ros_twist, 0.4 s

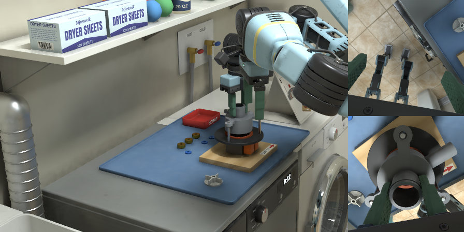R 396 -380 163, 0 0 -100, -86 -51 0, 39. L 432 -21 306, 0 0 -100, 0 -100 0, 110. Base. Camera 735 1301 794, -8 -93 -35, -99 10 -5

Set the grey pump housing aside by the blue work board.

right_twist: {linear: {x: 0.006, y: 0.002, z: 0.076}, angular: {x: 0.00, y: 0.00, z: 0.00}}
right_gripper: {position: 0.000}
left_twist: {linear: {x: 0.000, y: 0.000, z: 0.000}, angular: {x: 0.00, y: 0.00, z: 0.00}}
left_gripper: {position: 0.110}
cmd_vel: {linear: {x: 0.000, y: 0.000}, angular: {z: 0.000}}
